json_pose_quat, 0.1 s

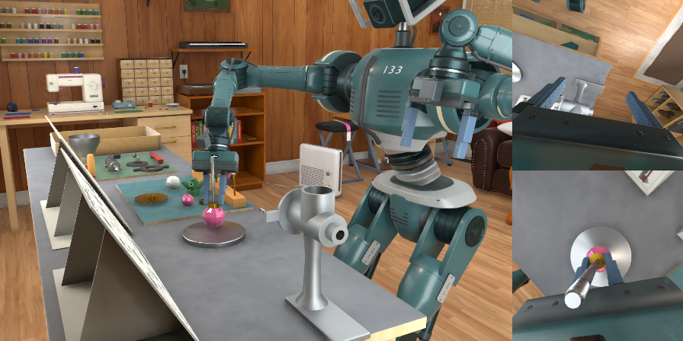R 508 -133 94, 23 32 -92, 82 -57 1, 26. L 289 330 289, 20 0 -98, 0 100 0, 110. Base. Camera 1013 921 467, -50 -83 -25, -86 51 0
{"right": {"position": [0.508, -0.133, 0.094], "rotation": [0.088, -0.868, -0.453, -0.181], "gripper": 0.026}, "left": {"position": [0.289, 0.330, 0.289], "rotation": [0.101, 0.001, 0.995, 0.000], "gripper": 0.110}, "base": [0.000, 0.000, 0.000]}

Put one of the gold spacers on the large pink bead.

{"right": {"rotation": [0.087, -0.869, -0.454, -0.177], "gripper": 0.039}, "left": {"position": [0.289, 0.329, 0.289]}}
